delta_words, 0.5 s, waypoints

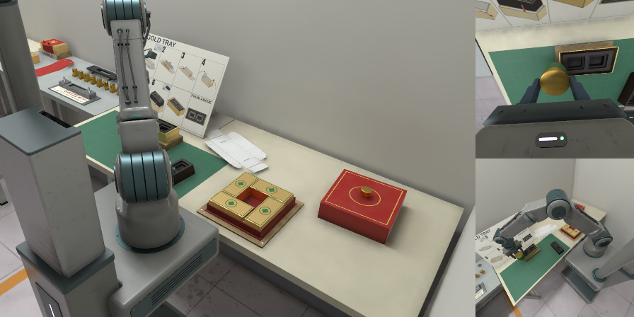R -334 647 1300, -1 100 0, 80 0 -60, 59. Base. Camera 777, 2 56 83, 100 -3 0

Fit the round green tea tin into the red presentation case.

R right 132 up 2 near 132 tipaway 0 close 7 B500500500
